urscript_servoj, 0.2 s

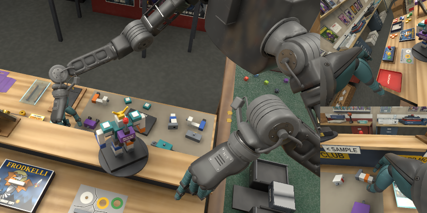R joints 38 11 -17 46 -114 69 145, 619 -134 62, -32 42 -85, 80 60 0, 31, tips 15 15 124, 16 78 125, 6 43 74, -10 40 66. L joints 1 62 25 131 63 -94 26, 431 398 398, 0 0 -100, -100 0 0, 72, tips 15 12 123, 15 -105 124, 6 -43 75, -10 -40 67. Torso joints 498. Base. Camera 671 592 979, -34 -57 -75, -89 46 6
servoj([0.6702, 0.1976, -0.2954, 0.8065, -1.9845, 1.2026, 2.5376]) # right
rq_move(174) # right
set_thumb([0.015, 0.015, 0.124]) # right
set_index([0.016, 0.078, 0.125]) # right
set_middle([0.006, 0.043, 0.074]) # right
set_ring([-0.010, 0.040, 0.066]) # right
servoj([0.0135, 1.0783, 0.4277, 2.2872, 1.1060, -1.6382, 0.4464]) # left
rq_move(64) # left
set_thumb([0.015, 0.012, 0.123]) # left
set_index([0.015, -0.105, 0.124]) # left
set_middle([0.006, -0.043, 0.075]) # left
set_ring([-0.010, -0.040, 0.067]) # left
set_torso([0.498])
set_base([0.000, 0.000, 0.0000])

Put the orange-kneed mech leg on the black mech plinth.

servoj([0.6800, 0.1750, -0.3013, 0.7619, -1.9878, 1.1699, 2.5225]) # right
set_thumb([0.015, 0.016, 0.124]) # right
set_index([0.016, 0.079, 0.125]) # right
set_middle([0.006, 0.043, 0.075]) # right
set_ring([-0.010, 0.040, 0.067]) # right
set_index([0.016, -0.106, 0.124]) # left
set_middle([0.006, -0.043, 0.074]) # left
